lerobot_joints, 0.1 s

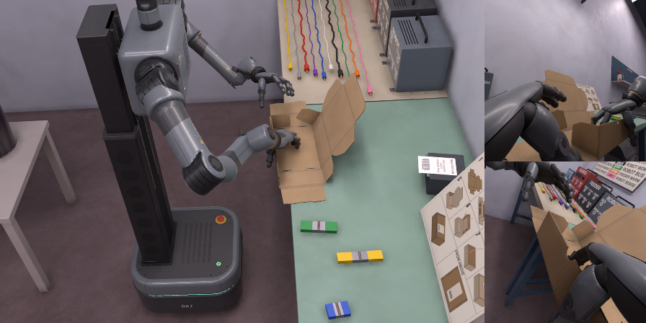R joints 37 65 -84 123 13 -25 50, 417 -57 810, 2 14 -99, 62 78 12, 96, tips 18 -16 121, 29 103 125, 6 109 123, -17 101 121. L joints -15 59 -36 103 2 42 72, 401 165 875, 13 -90 -42, -77 18 -61, 96, tips 17 11 122, 29 -107 123, 6 -109 124, -18 -108 120. Torso joints 682. Base. Camera 404 -1509 2181, -6 72 -69, 100 1 -7
{"right_j1.pos": 37.2, "right_j2.pos": 65.3, "right_j3.pos": -84.4, "right_j4.pos": 122.6, "right_j5.pos": 13.5, "right_j6.pos": -25.2, "right_j7.pos": 49.9, "right_grip.pos": 100, "right_thumb_x.pos": 17.6, "right_thumb_y.pos": -16.3, "right_thumb_z.pos": 120.6, "right_index_x.pos": 28.7, "right_index_y.pos": 103.0, "right_index_z.pos": 124.5, "right_middle_x.pos": 5.6, "right_middle_y.pos": 109.2, "right_middle_z.pos": 122.7, "right_ring_x.pos": -17.5, "right_ring_y.pos": 101.5, "right_ring_z.pos": 121.0, "left_j1.pos": -15.4, "left_j2.pos": 58.5, "left_j3.pos": -36.2, "left_j4.pos": 103.4, "left_j5.pos": 2.3, "left_j6.pos": 42.0, "left_j7.pos": 71.7, "left_grip.pos": 100, "left_thumb_x.pos": 16.6, "left_thumb_y.pos": 10.9, "left_thumb_z.pos": 122.2, "left_index_x.pos": 29.2, "left_index_y.pos": -106.7, "left_index_z.pos": 122.8, "left_middle_x.pos": 5.6, "left_middle_y.pos": -108.8, "left_middle_z.pos": 124.1, "left_ring_x.pos": -18.1, "left_ring_y.pos": -108.4, "left_ring_z.pos": 120.3, "t1.pos": 682.4, "forward.pos": 0.0, "left.pos": 0.0, "turn_left.pos": 0.0}

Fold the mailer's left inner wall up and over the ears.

{"right_j1.pos": 40.4, "right_j2.pos": 64.3, "right_j3.pos": -87.1, "right_j4.pos": 121.2, "right_j5.pos": 18.2, "right_j6.pos": -26.3, "right_j7.pos": 48.7, "right_grip.pos": 100, "right_thumb_x.pos": 17.3, "right_thumb_y.pos": -15.5, "right_thumb_z.pos": 120.7, "right_index_x.pos": 28.6, "right_index_y.pos": 104.4, "right_index_z.pos": 123.9, "right_middle_x.pos": 5.6, "right_middle_y.pos": 106.6, "right_middle_z.pos": 124.5, "right_ring_x.pos": -17.0, "right_ring_y.pos": 101.3, "right_ring_z.pos": 120.9, "left_j1.pos": -19.4, "left_j2.pos": 53.8, "left_j3.pos": -33.9, "left_j4.pos": 101.9, "left_j5.pos": 1.3, "left_j6.pos": 47.0, "left_j7.pos": 62.6, "left_grip.pos": 100, "left_thumb_x.pos": 16.6, "left_thumb_y.pos": 13.6, "left_thumb_z.pos": 121.4, "left_index_x.pos": 29.1, "left_index_y.pos": -107.8, "left_index_z.pos": 122.9, "left_middle_x.pos": 5.6, "left_middle_y.pos": -107.8, "left_middle_z.pos": 124.3, "left_ring_x.pos": -18.2, "left_ring_y.pos": -107.4, "left_ring_z.pos": 120.8, "t1.pos": 681.7, "forward.pos": 0.0, "left.pos": 0.0, "turn_left.pos": 0.0}
